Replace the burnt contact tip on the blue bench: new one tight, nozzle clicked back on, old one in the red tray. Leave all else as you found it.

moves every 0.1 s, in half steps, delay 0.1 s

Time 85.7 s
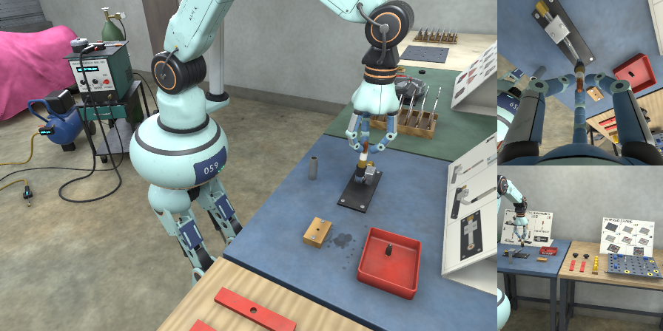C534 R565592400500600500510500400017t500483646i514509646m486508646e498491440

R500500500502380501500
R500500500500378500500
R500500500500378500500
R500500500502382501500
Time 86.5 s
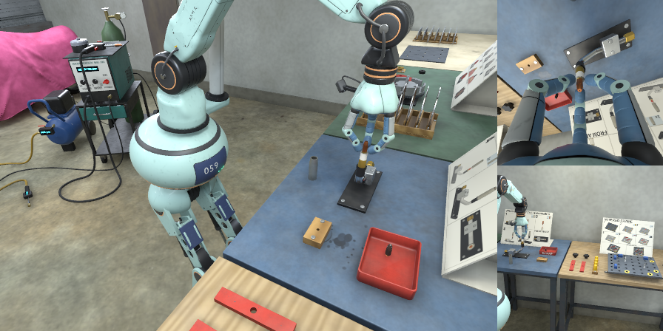C534 R565592400501600500595499532017t500483646i514509646m486508646e497491440

R500500500499402502500
R500500500499420502500
R500500500500456500500
hold
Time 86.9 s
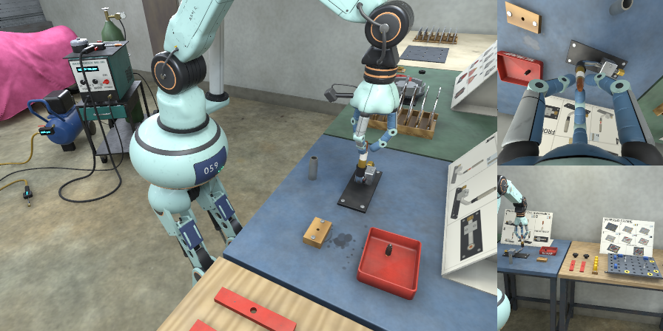C534 R565592400500600500562500578017t500483646i514509646m486508646e498491440

hold
hold
R500500500500504500500t500505500i496497500m504498500
R500500500500506500500
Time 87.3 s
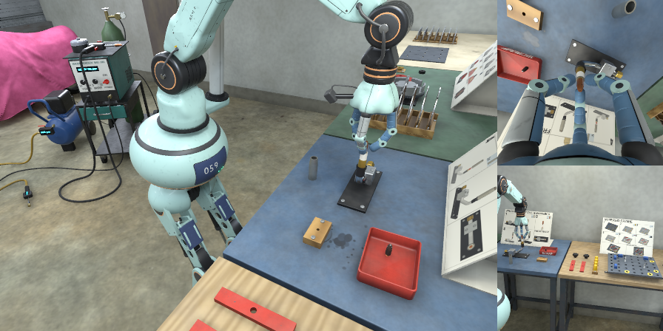C534 R565592400500600500563500578013t500486647i513508647m487507646e497491440

R500500500500510500500t500505500
R500500500500520500500t500505500i496498500m504498500
R500500500500556500500t500503500i496498500m504498500
R500500500500596500500t500499500i499500500m504498500
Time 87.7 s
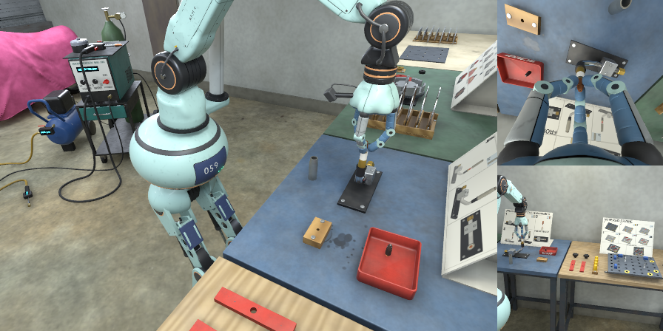C534 R565591400500600500584500555007t500489647i510506647m490506647e497491440

R500502500500616500500t500504498i495497497m504497498
R500502500500620500500t500509495i490495493m508494494
R500502500500618500500t500513493i486493491m512492491
R500500500498618499500t500512494
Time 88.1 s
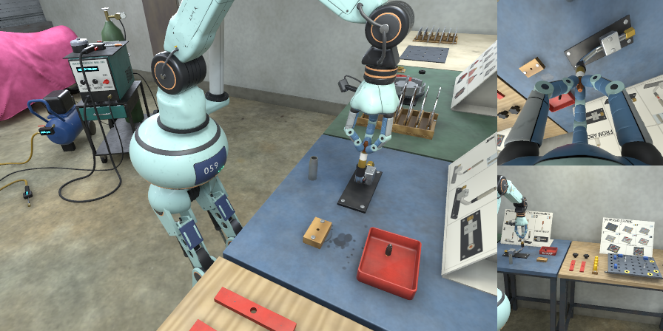C534 R565592400500600500598500480005t500490646i509505646m491505646e498492440

R500500500498620499500
R500500500498618499500
R500500500500618500500
R500500500501620498500
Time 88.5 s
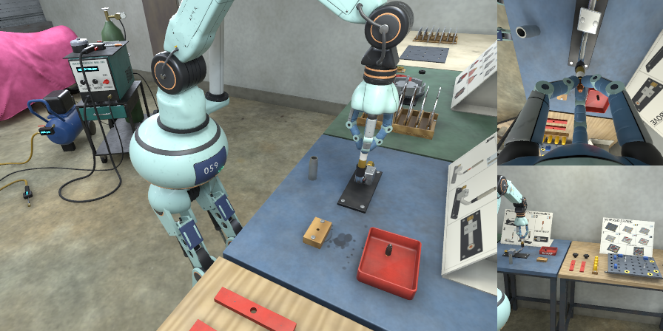C534 R565592400500600500536500407004t500490646i509505646m491505646e498492440

R500500500498618499500
R500500500498620499500
R500500500498622499500
R501500498500610500500
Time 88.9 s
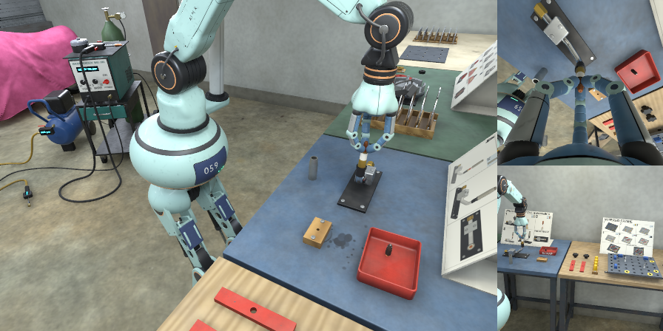C534 R565592400500600500450500414004t500490646i509505646m491505646e498491440

R501500498500568500500
R500500500498524499500
hold
R500498500500500500500
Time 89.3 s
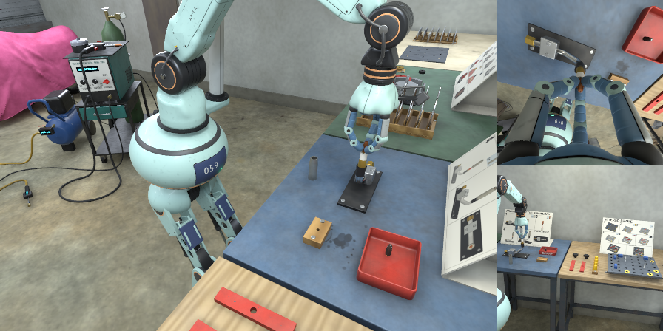C534 R565592400500600500433500425004t500490646i509505646m491505646e498491440

hold
hold
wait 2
R500500500500506500500t500515491i482489488m518488487
R500500500500514500500t500518489i479487485m521486484
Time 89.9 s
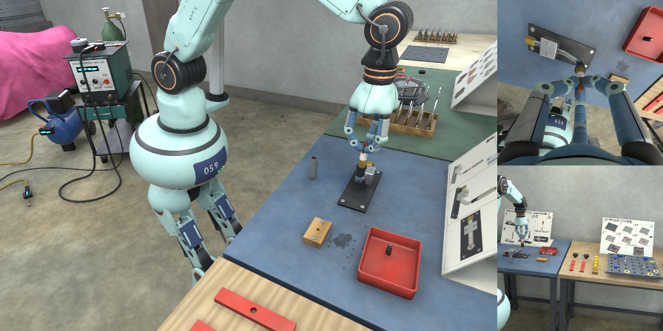C534 R565592400500600500432500427004t500490646i509505646m491505646e498491440

R500500500500528500500i478487484
R500498500500542500500
R500498500500548500500m521486484
R500498500500546500500
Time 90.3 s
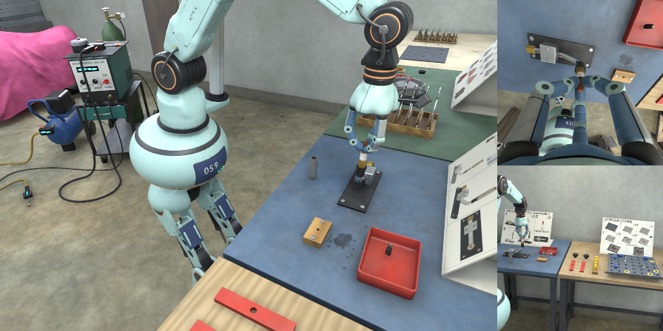C534 R565592400500600500417500444004t500491646i509505646m492505646e498492440

R500498500500544500500
R500498500500544500500
R500498500498540499500
R501498498498534499500
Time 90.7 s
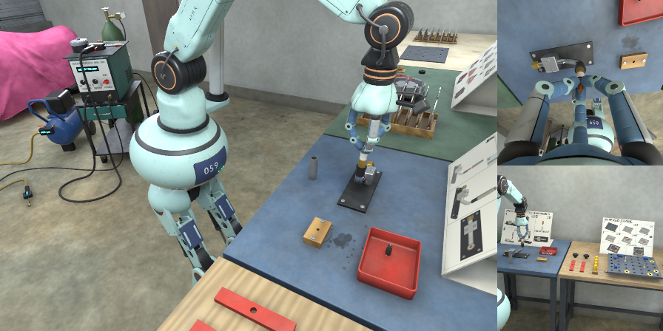C534 R565592400500600500403500474004t500491646i510504646m492506646e497491440

R501498498500530500500
R501498498500528500500i477490484m519484484
R499498497500524500500
R499498497500520500500
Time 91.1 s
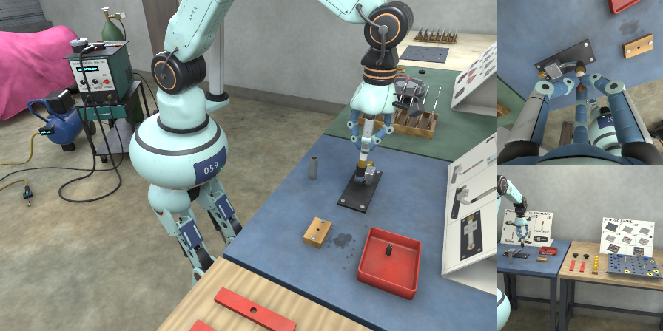C534 R565592400501600500400501498004t500491646i510503646m493506645e498491440

R499498497499516502500
R499498497499514502500i476491484m518483484
R498498499500512500500
R498498499500508500500
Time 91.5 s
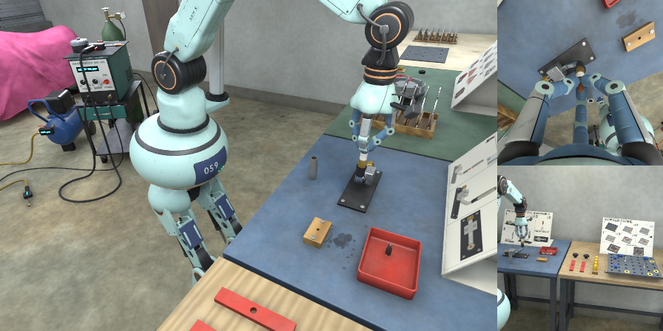C534 R565592400500600500400500508004t500491646i510503646m493507645e498492440

R499498497500504500500
Ri475492484m518482484
hold
hold
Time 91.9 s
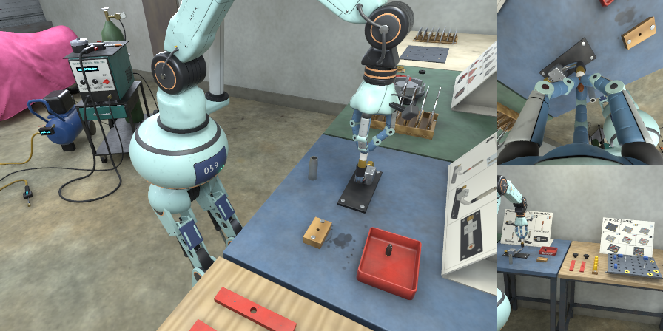C534 R565592400500600500401500511004t500490646i510503646m493507645e498492440

R499498497500504500500t501518489i474493484m517481484
R499498497500508500500
R498500499500510500500
R498500499500508500500i474494484m517480484
